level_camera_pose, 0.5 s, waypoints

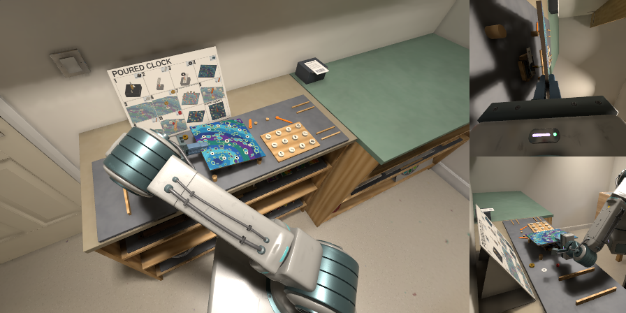R -109 594 484, 89 19 41, 17 -98 9, 6. Base. Camera 697, 0 80 59, 100 0 0
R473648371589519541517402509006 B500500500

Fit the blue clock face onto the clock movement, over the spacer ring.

R473651371590517540515401507000
